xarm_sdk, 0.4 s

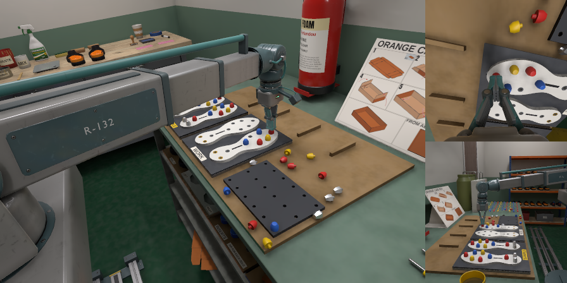R 718 278 66, 1 0 -100, -97 -26 -1, 0. Base. Camera 252 -359 525, 31 78 -54, 89 -44 -12
arm.set_servo_cartesian([717.9, 277.6, 66.5, -179.5, -0.1, -75.0])
arm.set_gripper_position(0)
base.move(0.0, 0.0, 0.0)

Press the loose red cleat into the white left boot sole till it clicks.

arm.set_servo_cartesian([718.6, 271.7, 74.5, -178.9, -1.8, -74.6])
arm.set_gripper_position(230)
